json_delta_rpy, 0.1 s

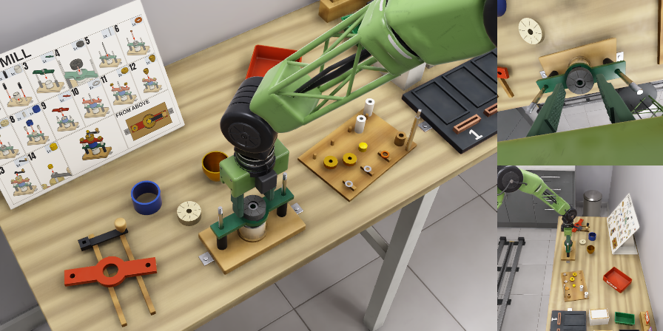R 896 111 104, 0 0 -100, -44 -90 0, 55. Base. Camera 576 704 1099, 30 -53 -79, -87 -50 1

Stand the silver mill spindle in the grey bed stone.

{"arm": {"position": {"x": -3.4, "y": -5.8, "z": 18.4}, "grip": 0.48}}
